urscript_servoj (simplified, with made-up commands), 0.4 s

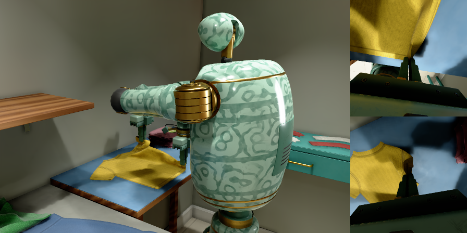R joints 86 24 -87 90 113 -110 -73, 510 -104 92, 0 -5 -100, -10 -99 5, 3. L joints 92 -6 -110 108 101 -86 -37, 279 -87 40, 1 -5 -100, 0 -100 5, 4. Torso joints 298. Base. Camera -346 1035 566, 50 -83 -25, -85 -52 4
right: servoj([1.5094, 0.4252, -1.5161, 1.5760, 1.9745, -1.9278, -1.2660])
right: rq_move(247)
left: servoj([1.6085, -0.1122, -1.9138, 1.8892, 1.7550, -1.5000, -0.6490])
left: rq_move(245)
set_torso([0.298])
set_base([0.000, 0.000, 0.0000])

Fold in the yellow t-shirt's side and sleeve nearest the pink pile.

right: servoj([1.5435, 0.2819, -1.5538, 1.4788, 2.0160, -2.0068, -1.3121])
right: rq_move(255)
left: servoj([1.5904, -0.0203, -1.9059, 1.9855, 1.6550, -1.4524, -0.6462])
left: rq_move(243)
